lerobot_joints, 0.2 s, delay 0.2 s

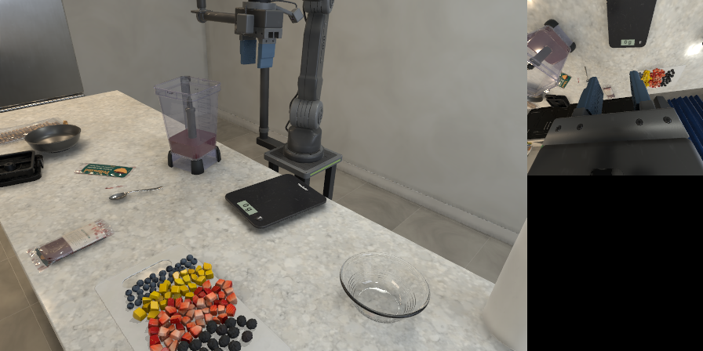R joints -25 -13 95 -1 94 24, 277 74 351, 8 2 -100, -1 100 2, 44. Camera 831 680 526, -60 -63 -50, -73 69 1
{"j1.pos": -25.3, "j2.pos": -13.0, "j3.pos": 94.7, "j4.pos": -1.0, "j5.pos": 93.9, "j6.pos": 24.4, "grip.pos": 47}

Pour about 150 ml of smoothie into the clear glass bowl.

{"j1.pos": -7.9, "j2.pos": -18.8, "j3.pos": 99.1, "j4.pos": -3.2, "j5.pos": 92.0, "j6.pos": 11.8, "grip.pos": 47}
